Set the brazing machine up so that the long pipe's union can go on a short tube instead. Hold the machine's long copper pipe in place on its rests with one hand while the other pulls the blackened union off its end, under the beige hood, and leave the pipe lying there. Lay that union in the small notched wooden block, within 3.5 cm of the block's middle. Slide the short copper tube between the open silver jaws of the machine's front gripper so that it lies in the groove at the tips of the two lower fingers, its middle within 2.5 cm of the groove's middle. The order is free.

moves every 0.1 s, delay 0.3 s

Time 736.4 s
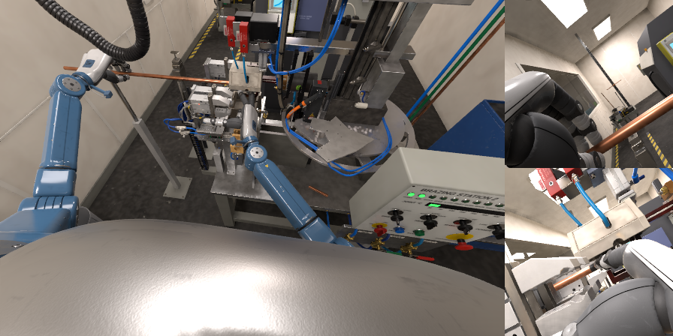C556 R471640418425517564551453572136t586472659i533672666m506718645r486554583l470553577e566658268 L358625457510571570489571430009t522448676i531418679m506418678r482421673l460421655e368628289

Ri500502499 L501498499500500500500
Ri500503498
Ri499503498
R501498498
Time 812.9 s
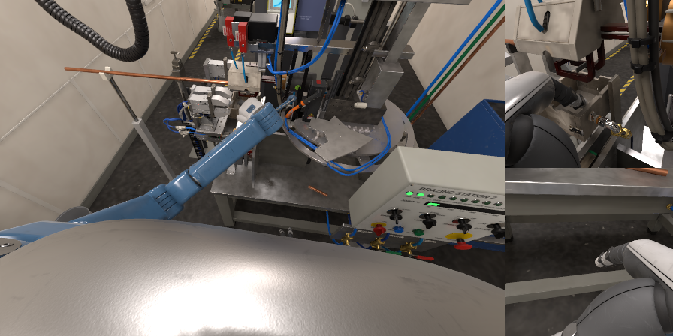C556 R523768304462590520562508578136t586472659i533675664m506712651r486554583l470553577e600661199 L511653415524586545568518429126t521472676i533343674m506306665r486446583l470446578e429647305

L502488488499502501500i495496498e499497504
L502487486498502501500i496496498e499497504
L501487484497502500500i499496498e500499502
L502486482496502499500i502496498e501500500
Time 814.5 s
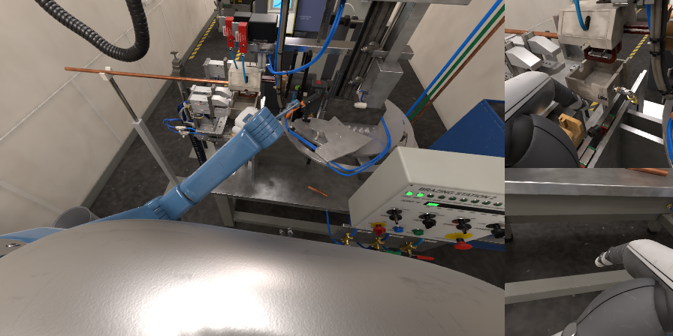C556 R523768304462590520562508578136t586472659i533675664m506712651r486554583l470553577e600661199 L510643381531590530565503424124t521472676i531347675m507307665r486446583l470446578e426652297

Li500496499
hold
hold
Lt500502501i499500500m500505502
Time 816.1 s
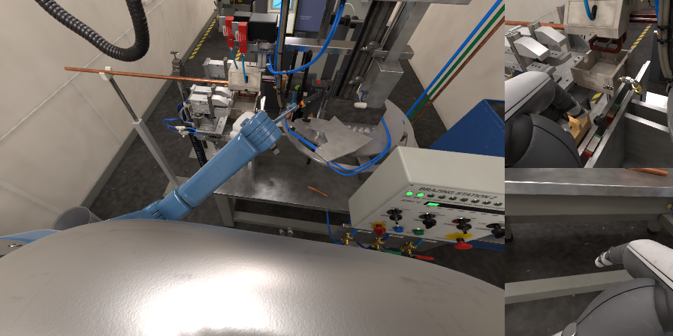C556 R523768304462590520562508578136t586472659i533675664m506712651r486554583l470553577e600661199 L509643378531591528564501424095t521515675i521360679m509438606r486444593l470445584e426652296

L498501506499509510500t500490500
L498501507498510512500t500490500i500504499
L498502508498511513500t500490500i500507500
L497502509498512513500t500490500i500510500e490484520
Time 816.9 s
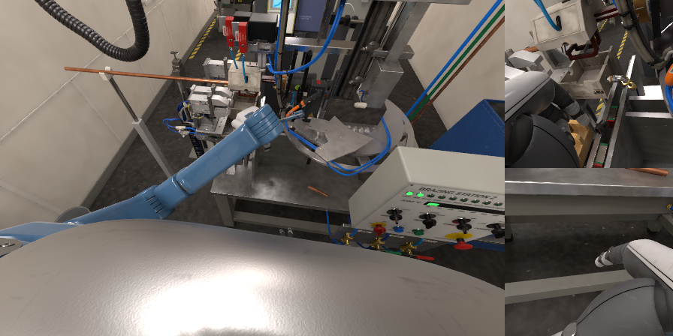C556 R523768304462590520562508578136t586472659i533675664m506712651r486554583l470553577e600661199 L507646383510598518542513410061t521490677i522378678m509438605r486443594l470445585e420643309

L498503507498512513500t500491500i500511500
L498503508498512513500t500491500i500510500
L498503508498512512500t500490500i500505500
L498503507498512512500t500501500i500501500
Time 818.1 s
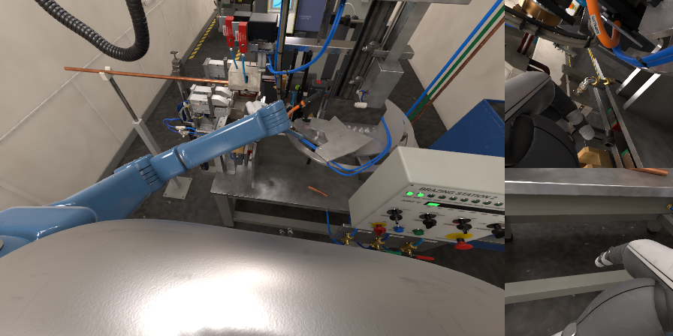C556 R523768304462590520562508578136t586472659i533675664m506712651r486554583l470553577e600661199 L503652394463592516487512402020t522463676i522406677m509438604r486443592l470444583e416627325

L502506507500506505500
L501504506500505505500
L501503505500503503500
L501501503500502502500
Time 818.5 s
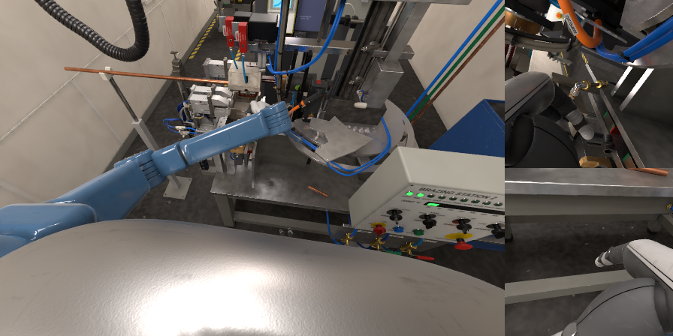C556 R523768304462590520562508578136t586472659i533675664m506712651r486554583l470553577e600661199 L504655398457588518478508403025t521466677i521401678m509438606r486443594l470444584e417625327

L500501501
hold
hold
hold
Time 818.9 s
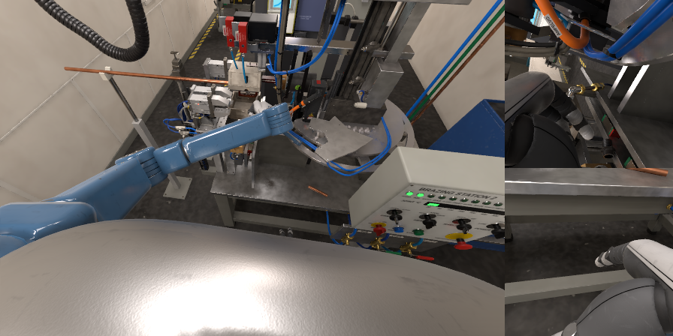C556 R523768304462590520562508578136t586472659i533675664m506712651r486554583l470553577e600661199 L504657400453586519473507404025t521466677i521401678m509438606r486443594l470444584e418624328

L500500500500500500500
L500501502499500501500
L500504505499500503500
L501506508498500503500
L501507509498500504500
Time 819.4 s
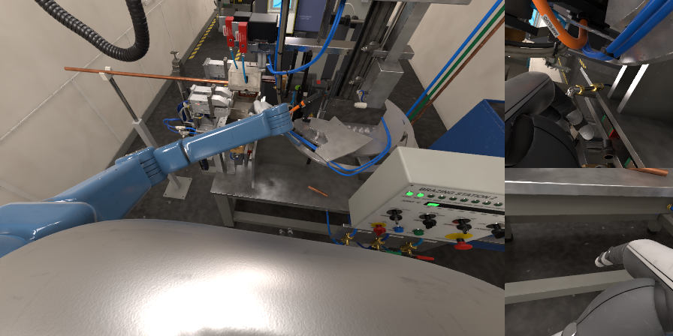C556 R523768304462590520562508578136t586472659i533675664m506712651r486554583l470553577e600661199 L504657400453586519473506404025t521466677i521401678m509438606r486443594l470444584e418624328

L500507509498500504500
L499507508499500503500
L497507506
L497506504500501501500
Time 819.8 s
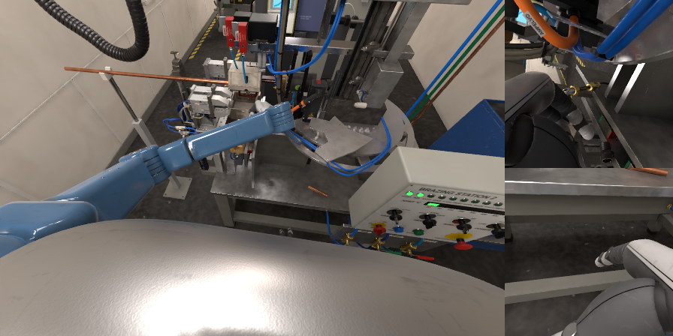C556 R523768304462590520562508578136t586472659i533675664m506712651r486554583l470553577e600661199 L504660404448584516473502404025t521466677i521401678m509438606r486443594l470444584e422623329

L496506502
L497503501
L497502500
hold
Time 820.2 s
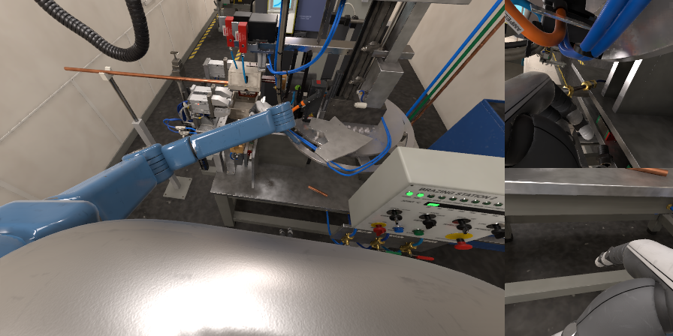C556 R523768304462590520562508578136t586472659i533675664m506712651r486554583l470553577e600661199 L503663407445582515472500404025t521466677i521401678m509438606r486443594l470444584e422623329

hold
hold
L499500500
L498502500
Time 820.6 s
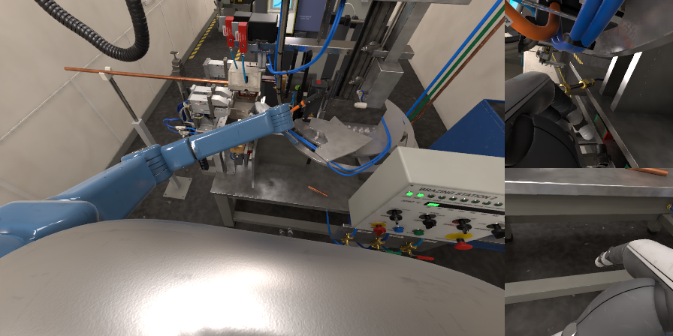C556 R523768304462590520562508578136t586472659i533675664m506712651r486554583l470553577e600661199 L502664407446582516472500404025t521466677i521401678m509438606r486443594l470444584e422623329

L497503500
L496504500
L496504500e497499501
L496504500
L496503501
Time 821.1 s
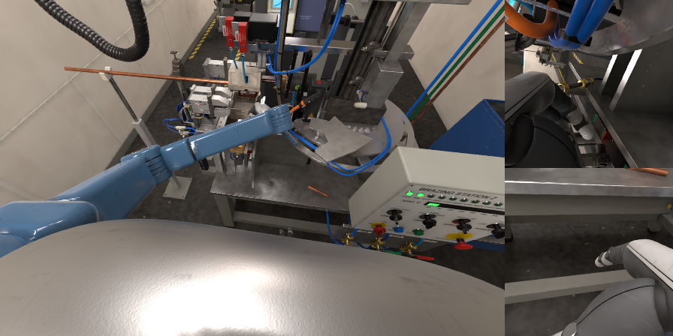C556 R523768304462590520562508578136t586472659i533675664m506712651r486554583l470553577e600661199 L502666407446582516472500404025t521466677i521401678m509438606r486443594l470444584e421624328

L497504500
L497504500
L498502500
hold
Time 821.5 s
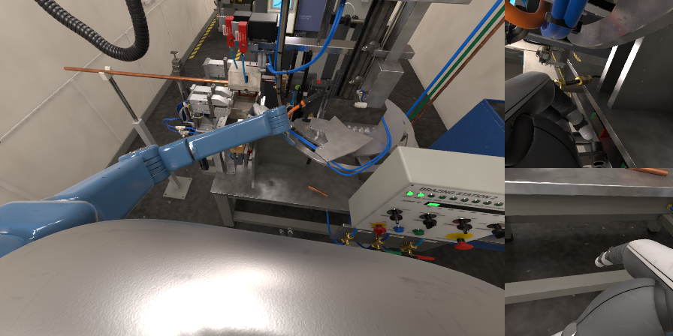C556 R523768304462590520562508578136t586472659i533675664m506712651r486554583l470553577e600660199 L500668408446582516472500404025t521466677i521401678m509438606r486443594l470444584e420624328

hold
Lt500499500i500501500
Lt500495500i500504500
Li500505500
Lt500495500i500505500
Lt500496500i500505500
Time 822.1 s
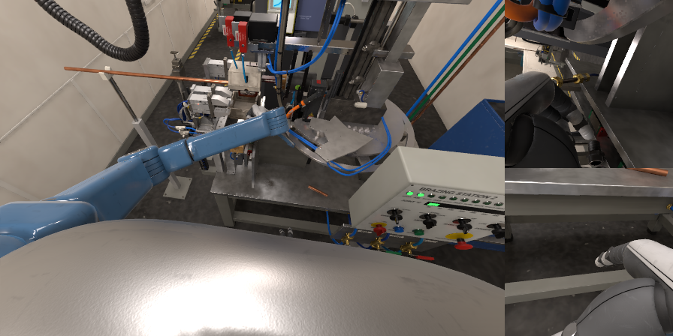C556 R523768304462590520562508578136t586472659i533675664m506712651r486554583l470553577e600660199 L499669408446582516472500404023t521464677i522402678m509438606r486443594l470444584e419624328

Lt500496500i500505500
Lt500496500i500506500
Lt500500499i500502500
Lt500493498i501508498m500500498r500500498l500500499
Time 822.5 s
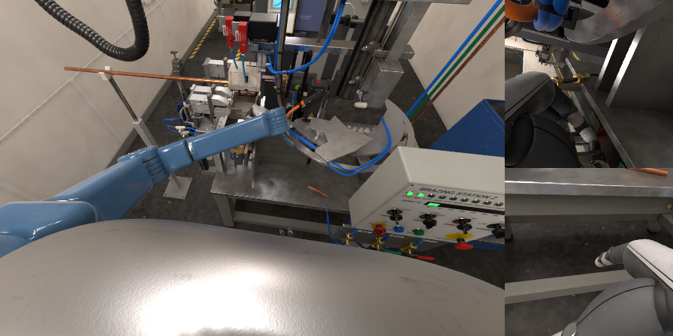C556 R523768304462590520562508578136t586472659i533675664m506712651r486554583l470553577e601660199 L499669408446582516472500404015t522459677i522408678m509438606r486443594l470444584e419624328

Lt501485496i502516495m500501495r500500496l500500496
Lt501484496r500500496l501500496
Lt501491498i501508498m500500495r500500496l501499496
Lt500492498i501507498m500500495r500500496l501499496
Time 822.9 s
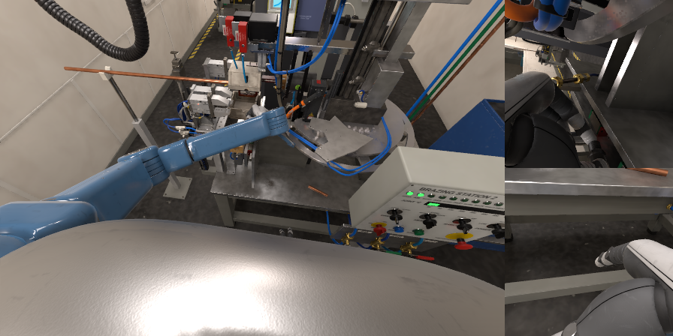C556 R523768304462590520562508578136t586472659i533675664m506712651r486554583l470553577e601660199 L500669408446582516472500404010t522456676i522413678m509438604r486443593l470444584e419624328

Lr500499496
Lm500500496r500499496l500499497
Lm500500496r500499496l500499497
hold
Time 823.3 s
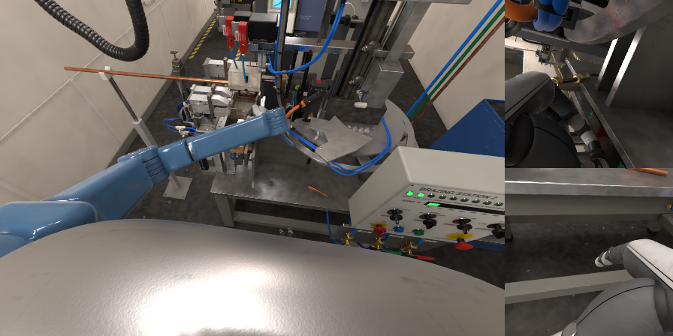C556 R523768304462590520562508578136t586472659i533675664m506712651r486554583l470553577e601660199 L499669408446582516472500404009t522456676i522413678m509438598r486443587l470443578e419624328

L500497498m500500496r500499497l500499497
L501495497
L502492497t501492498m500499497r499498498l500499498
L503490496500499499500
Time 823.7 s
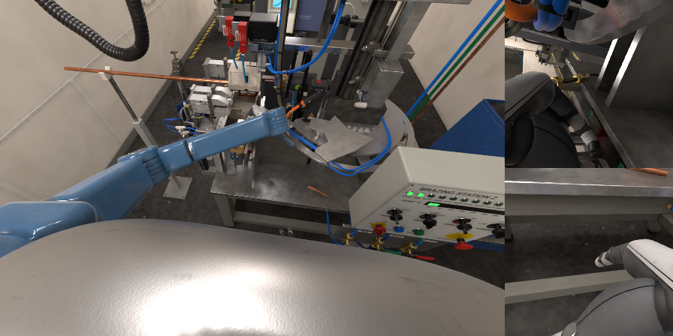C556 R523768304462590520562508578136t586472659i533675664m506712651r486554583l470553577e601660199 L499669408446582516472500404009t521456676i522413678m509438594r486442583l469442575e419624328

L502488494501498498500m500498498r499498499
L502486491502496497500
L501485489503495496500
L500484488503494495500t501491498i501509498r500499499
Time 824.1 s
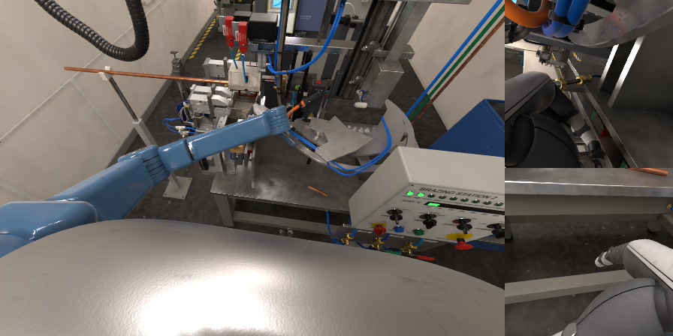C556 R523768304462590520562508578136t586472659i533675664m506712651r486554583l470553577e600660199 L501666407446583516473501404009t521455676i522413678m510437590r486440580l469441572e420624328

L499483486504492494500t501489497i501511497
L497484484505490493500t501487497i502513496
L496485483505489492500t501485496i502515495e499506494
L494486482506488491500t502483496i503516495e498507493
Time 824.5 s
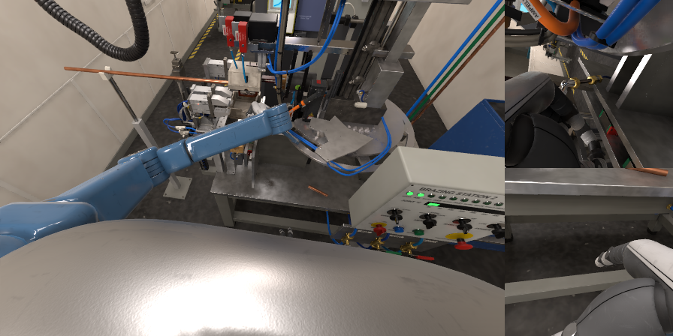C556 R523768304462590520562508578136t586472659i533675664m506712651r486554583l470553577e600660199 L501660403451586516481507402010t522455676i522413678m510436589r486439580l469441572e419625327

L493486482507486490500t502482495i503517495e499509491
L493488482506486490500
L493488483506487491500
L495491486505490493500
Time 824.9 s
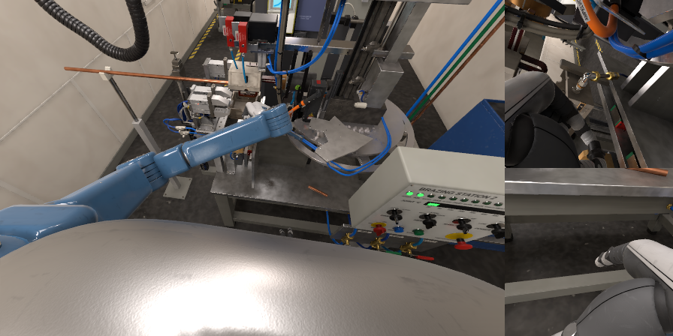C556 R523768304462590520562508578136t586472659i533675664m506712651r486554583l470553577e600661199 L500654396461591516498517401009t522455676i522413678m510436589r486439579l469441572e417629323

L497494489503493496500
L498496494501496498500
hold
Lt502487496i502514495
